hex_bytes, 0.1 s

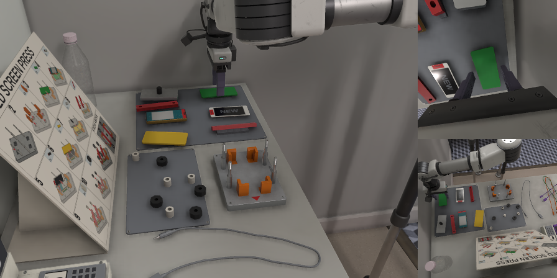R 26 487 963, 0 100 0, -15 0 99, 58. Base. Camera 1268, 0 57 82, 100 0 0

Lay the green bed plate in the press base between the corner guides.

8017FD81B80080080077E800800800
